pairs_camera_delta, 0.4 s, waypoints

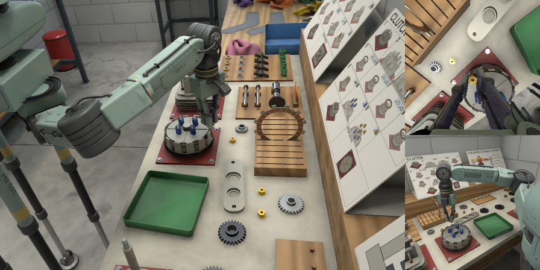R 23 -47 1004, 8 79 61, -78 43 -45, 16. Base. Camera 691, -9 -79 -61

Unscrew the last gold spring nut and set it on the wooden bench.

position x=+51 y=+38 z=+1 rotation rx=+3.5 ry=+33.3 rz=+25.5 grip=-15 | base forward=+0 left=+0 turn_left=+0.0
